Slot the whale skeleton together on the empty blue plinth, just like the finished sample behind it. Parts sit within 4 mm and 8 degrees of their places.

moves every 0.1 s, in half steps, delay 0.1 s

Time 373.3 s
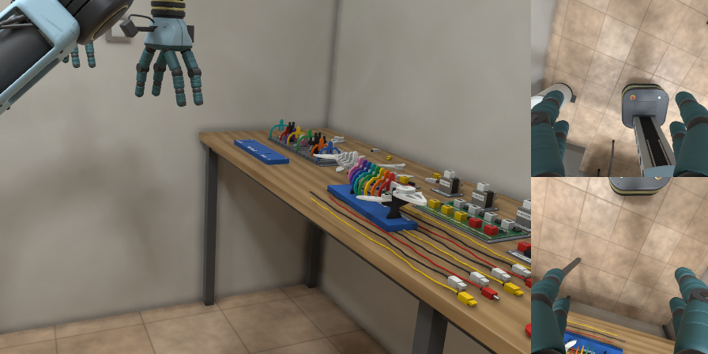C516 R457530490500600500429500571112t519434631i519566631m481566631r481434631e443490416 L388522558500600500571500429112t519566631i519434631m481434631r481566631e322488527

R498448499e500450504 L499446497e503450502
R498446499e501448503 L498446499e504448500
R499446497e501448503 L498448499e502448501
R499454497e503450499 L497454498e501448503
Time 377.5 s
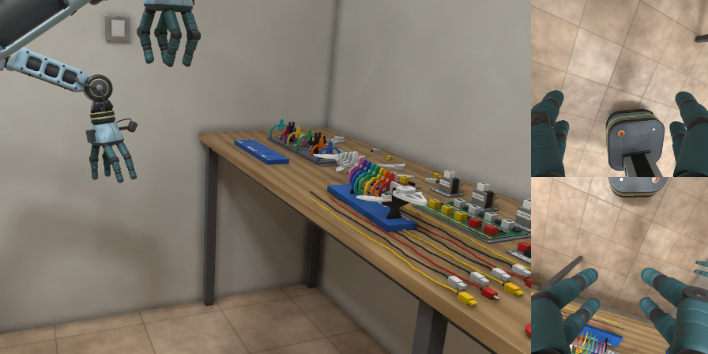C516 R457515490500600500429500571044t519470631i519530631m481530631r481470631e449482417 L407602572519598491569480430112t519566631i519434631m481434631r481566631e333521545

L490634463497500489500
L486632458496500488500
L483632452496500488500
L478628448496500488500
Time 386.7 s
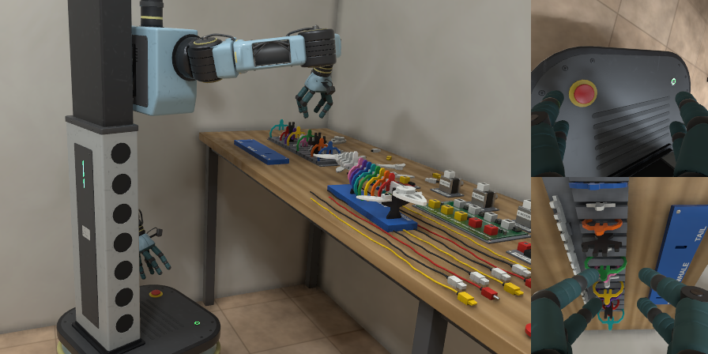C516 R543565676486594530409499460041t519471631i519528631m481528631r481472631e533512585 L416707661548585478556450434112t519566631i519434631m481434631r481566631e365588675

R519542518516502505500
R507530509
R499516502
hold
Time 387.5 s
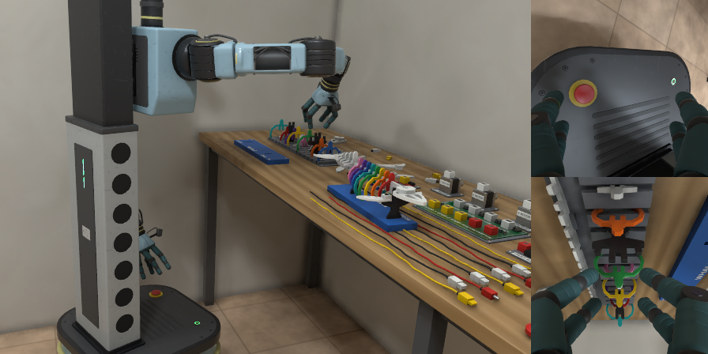C516 R547574681482590541408500461040t519472631i519528631m481528631r481472631e533517586 L416707661548585478556450434112t519566631i519434631m481434631r481566631e365588675

R499532502t500506500i500495500m500495500r500505500
R499532502t500506500i500495500m500495500r500505500
R499522502t500506500i500495500m500495500r500505500
Rt500506500i500495500m500495500r500505500
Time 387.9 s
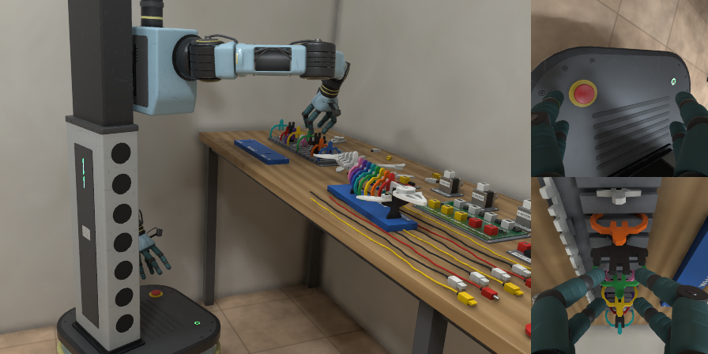C516 R547579681482590540409500460026t519480631i519522631m481522631r481478631e533519587 L416707661548585478556450434112t519566631i519434631m481434631r481566631e365588675

R498502499t500506500i500495500m500495500r500505500
Rt500506500i500495500m500495500r500505500
Rt500501500i500499500m500495500r500505500
Rm500495500r500505500
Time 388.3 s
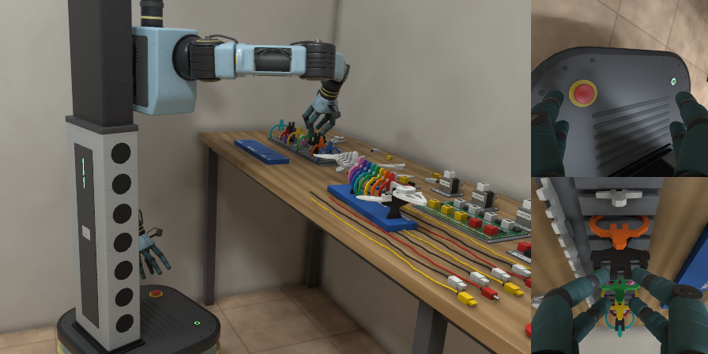C516 R547580681482590540408500460019t519484632i519519632m481517631r481483631e533519587 L416707661548585478556450434112t519566631i519434631m481434631r481566631e365588675

Rm500495500r500505500
Ri500499499m500495500r500505500
Rm500495500r500505500
Rm500495500r500505500
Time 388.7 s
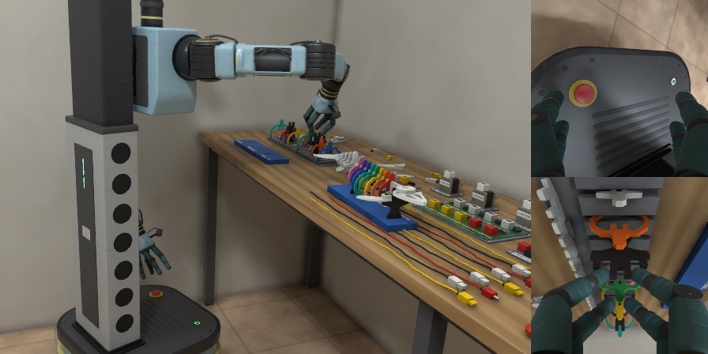C516 R547580681482590540408500460020t519483632i519520631m481511631r481489631e533519587 L416707661548585478556450434112t519566631i519434631m481434631r481566631e365588675

Rm500495500r500505500
Rm500495500r500505500
Rt500505498i500495498m500496498r500504498
Rt500509496i500489496m500491495r500509495
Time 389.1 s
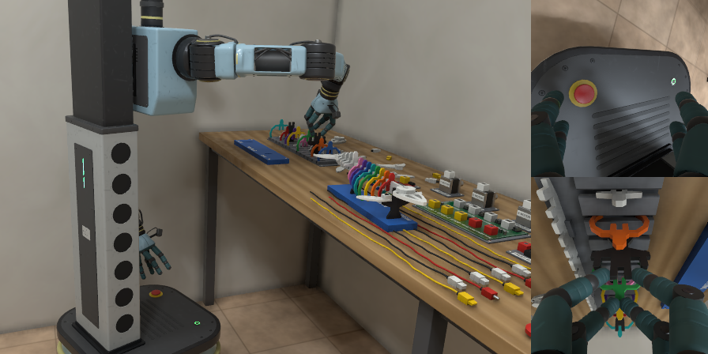C516 R547580681482590540408500460020t519483632i519520631m481507632r481493632e533519587 L416707661548585478556450434112t519566631i519434631m481434631r481566631e365588675

Rt500512495i500483494m500486492r500514492
Ri500483494
hold
R498496499
R498486499
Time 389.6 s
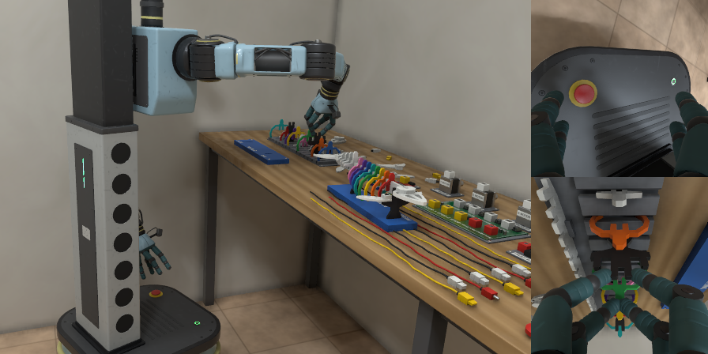C516 R547580681482590540408500460017t519486630i519519631m481506630r481494630e533519587 L416707661548585478556450434112t519566631i519434631m481434631r481566631e365588675

R497472501
R495446501503500499500
R485422505504500500500
R459408515509500501500e496464491
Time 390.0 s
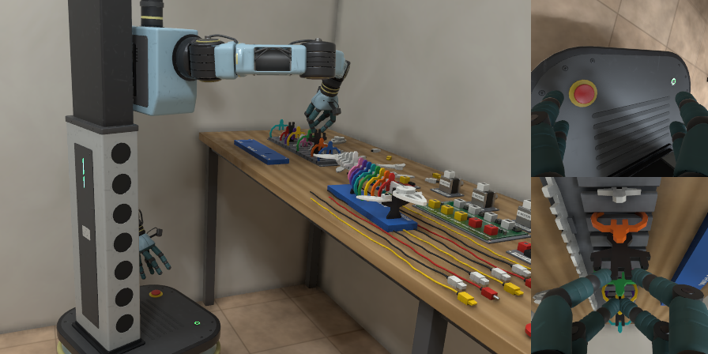C516 R547576681482590540408500460017t519486630i519519631m481506630r481494630e533518587 L416707661548585478556450434112t519566631i519434631m481434631r481566631e365588675

R430414528512500503500
R400442538516500505500
R385476545518500506500
R377504550519500507500
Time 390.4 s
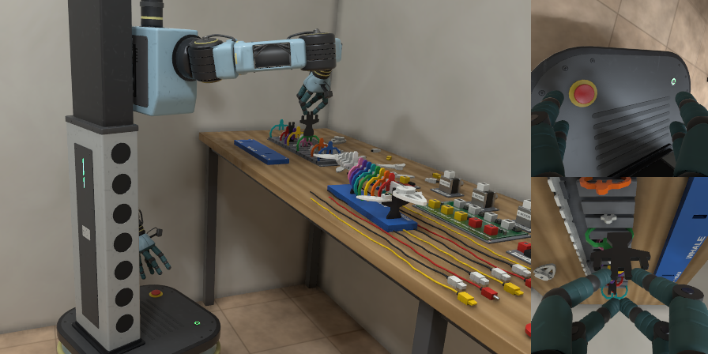C516 R535561686482586547408502460017t519486630i519519631m481506630r481494630e533513585 L416707661548585478556450434112t519566631i519434631m481434631r481566631e365588676

R374520551522500506500
R372528552522500506500
R373530550522500506500
R374530551520500505500
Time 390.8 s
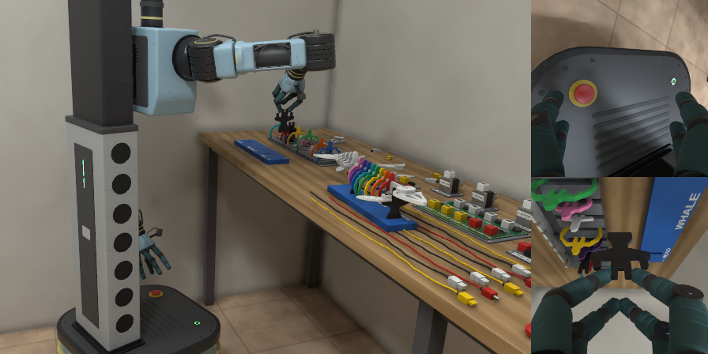C516 R517563694480581556408504461017t519486630i519518631m481506630r481494630e533514588 L416707661548585478556450434112t519566631i519434631m481434631r481566631e365588676

R381532548518500506500e496502561
R394534542514500504500e496500558
R415534533510498503500e494502553
R447532519
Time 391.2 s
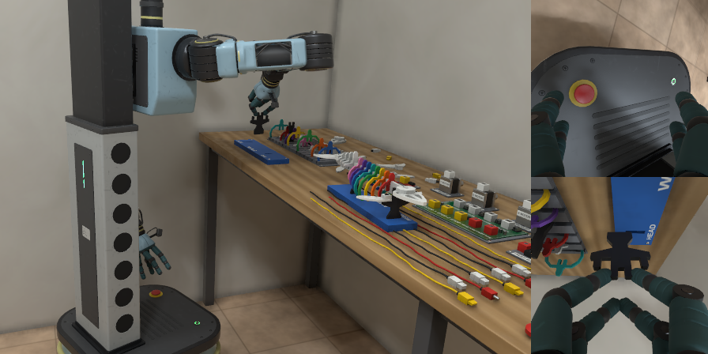C516 R497569703478574564408506462017t519486630i519518631m481506630r481494630e533514597 L416707661548585478556450434112t519566631i519434631m481434631r481566631e365588675

R472530509503500502500
R490518501
hold
hold
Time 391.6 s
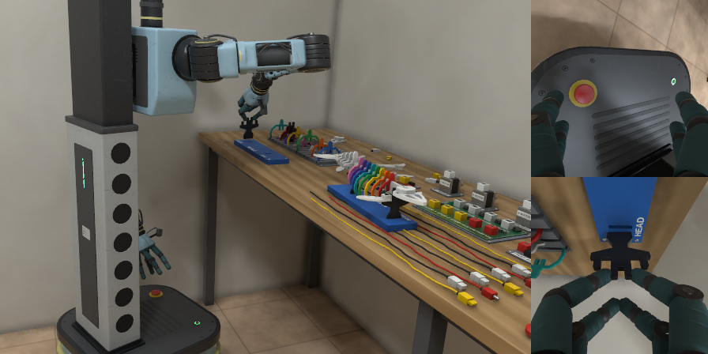C516 R490574706477572566408505462017t519486630i519518631m481506630r481494630e532516602 L416707661548585478556450434112t519566631i519434631m481434631r481566631e365589676

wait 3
R500500500
hold
R500500500
hold
hold
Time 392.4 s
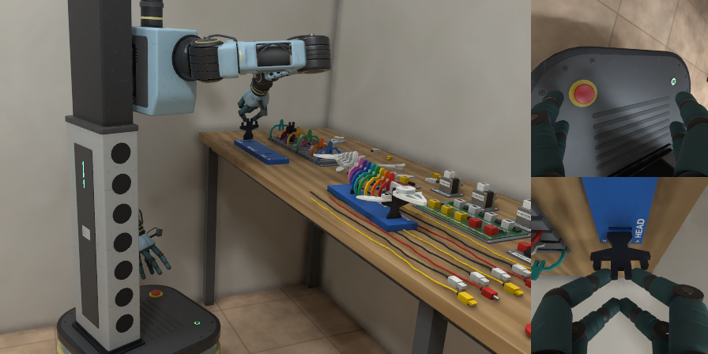C516 R490574706477572566408505462017t519486630i519518631m481506630r481494630e532516602 L416707661548585478556450434112t519566631i519434631m481434631r481566631e365589676

R500502500500498500500
R500506500
R500510500501496503500
R500508500t500509497i500483493
R501506498
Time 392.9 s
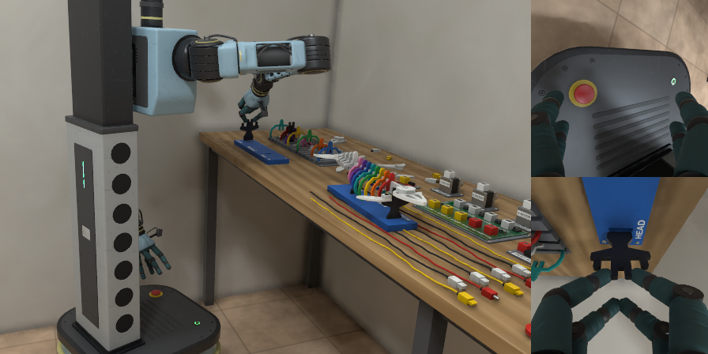C516 R490575706476572565408505461017t519486630i519518631m481506630r481494630e532516602 L416707661548585478556450434112t519566631i519434631m481434631r481566631e365589676

R501504498
R499504497
hold
R499502497
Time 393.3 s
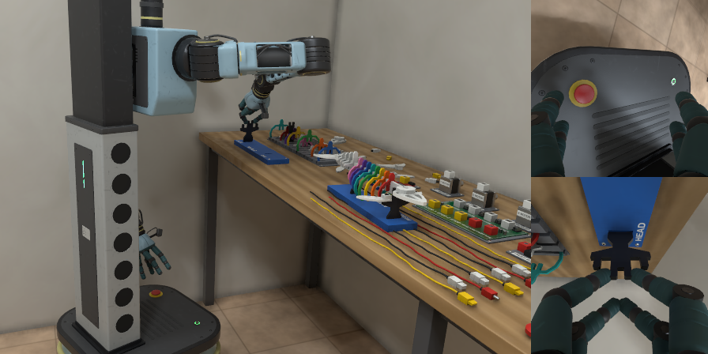C516 R490576706475571565408504460017t519485631i519518630m481506630r481494630e532517602 L416707661548585478556450434112t519566631i519434631m481434631r481566631e365589676

R500500496
R500500496497500498500
R498498499493500496500
R495498504489500496500
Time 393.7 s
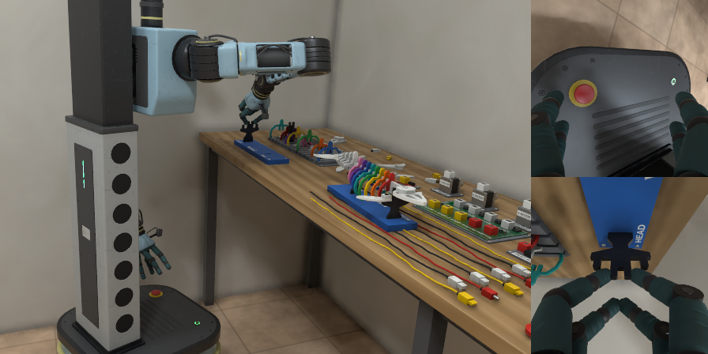C516 R491577706475572565408504460017t519485631i519518630m481506630r481494630e532517602 L416707661548585478556450434112t519566631i519434631m481434631r481566631e365589676

R492498509487500495500
R489498510487500495500
R491498511488500493500
R492498509488500493500
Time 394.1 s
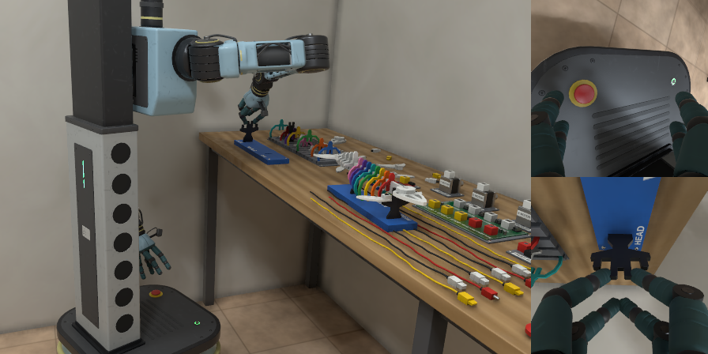C516 R490577707477577559409504460017t519485631i519518630m481506630r481494630e531515607 L416707661548585478556450434112t519566631i519434631m481434631r481566631e365589676

R492498509487500495500
R491500511487500495500
R493500512487500495500
R495502513487500495500
